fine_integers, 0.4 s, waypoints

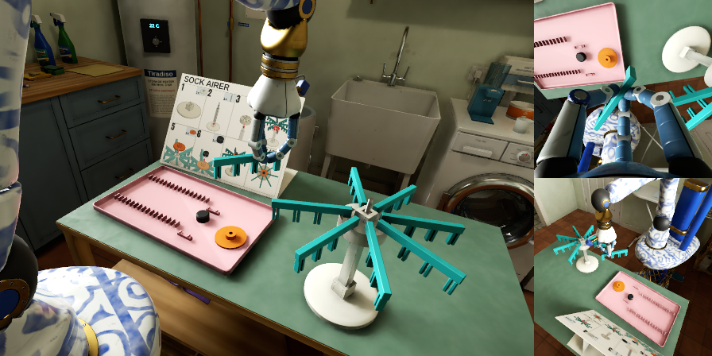R 484 41 250, -4 6 -100, -33 -94 -4, 4, tips 0 -14 146, 6 6 144, -6 6 144. Camera 128 -316 514, 61 60 -53, 73 -68 8
48382,4119,25046,-30482,5171,687,448,0,-1421,14574,562,608,14374,-563,600,14402

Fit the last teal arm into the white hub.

50709,-2073,27050,-27433,13973,502,802,0,633,13386,-1302,-719,12883,1330,-818,12900
